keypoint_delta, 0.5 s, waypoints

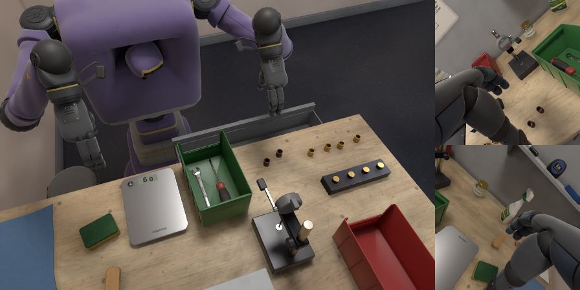R -284 546 404, 0 100 0, 31 0 -95, 83, tips 17 -11 104, 26 92 107, 7 92 107. L 136 610 617, 0 100 0, -31 0 95, 83, tips 17 11 104, 26 -92 107, 7 -92 107. Camera 848, -1 80 60, 100 1 0

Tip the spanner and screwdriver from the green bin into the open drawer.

R500479499500500500500500500 L500501500500499499500499499
